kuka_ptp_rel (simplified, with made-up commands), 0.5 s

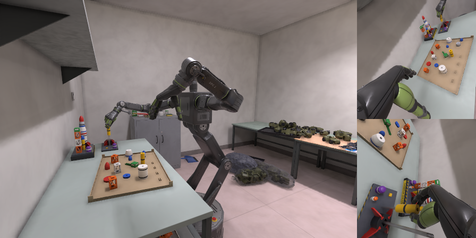R joints 64 48 -49 69 81 -60 -61, 650 -348 188, 40 -22 -89, 48 88 0, 19, tips 14 28 124, 24 62 125, 6 62 125, -10 43 56, -22 41 51. L joints 104 80 -75 73 111 -90 -41, 442 500 364, 1 -1 -100, -76 65 -1, 96, tips 15 12 123, 21 -106 124, 4 -106 125, -13 -107 122, -28 -104 102. Torso joints 443. Base. Camera 686 1138 459, -42 -90 -15, -91 42 0

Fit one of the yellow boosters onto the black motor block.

R: PTP_REL {A1 -1.20, A2 -0.06, A3 0.29, A4 -0.43, A5 0.46, A6 1.09, A7 -0.83}
R: GRIP(3.9)
